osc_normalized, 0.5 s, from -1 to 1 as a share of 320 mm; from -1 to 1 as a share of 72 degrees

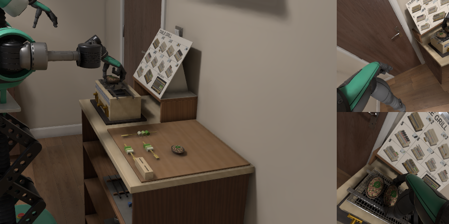R 573 62 970, 0 1 -100, 99 -17 0, 63, tips 15 9 124, 24 88 125, 6 87 125, -10 43 56, -22 42 51. L 364 497 1188, 0 0 -100, -100 0 0, 96, tips 15 12 123, 21 -106 124, 4 -106 125, -13 -107 122, -28 -104 102. Base. Camera -258 -1741 1525, 51 79 -34, 85 -53 5

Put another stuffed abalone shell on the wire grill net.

[-0.001, 0.001, -0.020, 0.000, 0.000, 0.000, -0.16, 0.002, -0.026, 0.000, 0.002, 0.013, 0.001, 0.000, 0.017, 0.004, 0.000, 0.000, 0.000, 0.000, 0.000, 0.000, 0.000, 0.000, 0.000, 0.000, 0.000, 0.000, -1.00, 0.000, 0.000, 0.000, 0.000, 0.000, 0.000, 0.000, 0.000, 0.000, 0.000, 0.000, 0.000, 0.000, 0.000, 0.000, 0.000, 0.000, 0.000]
